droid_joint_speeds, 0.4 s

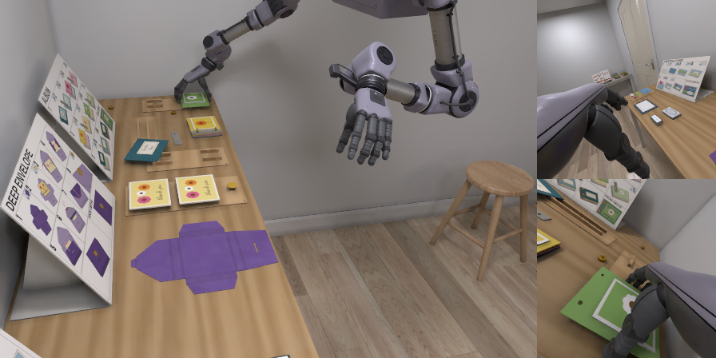R joints -11 51 55 100 -27 -47, 308 -676 16, 6 6 -100, 98 -21 5, 96, tips 16 -15 121, 26 106 123, 5 108 122, -16 107 119, -42 110 98. L joints -27 6 138 -43 -74 78, 329 401 300, 45 18 -87, -30 -89 -34, 96, tips 15 12 123, 26 -105 124, 5 -106 125, -16 -106 122, -40 -102 103. Torso joints 683. Base. Camera 875 1129 752, -39 -77 -50, -90 44 3

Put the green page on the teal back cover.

[0.00, 0.00, 0.00, 0.00, 0.00, 0.00, 0.09, 0.003, 0.014, 0.005, -0.001, -0.014, 0.003, 0.000, -0.009, 0.002, 0.001, -0.016, 0.003, 0.000, 0.000, 0.000, 0.00, 0.00, 0.00, 0.00, 0.00, 0.00, 0.00, 0.000, 0.000, 0.000, 0.000, 0.000, 0.000, 0.000, 0.000, 0.000, 0.000, 0.000, 0.000, 0.000, 0.000, 0.000, 0.000, 0.000, 0.000, 0.000]
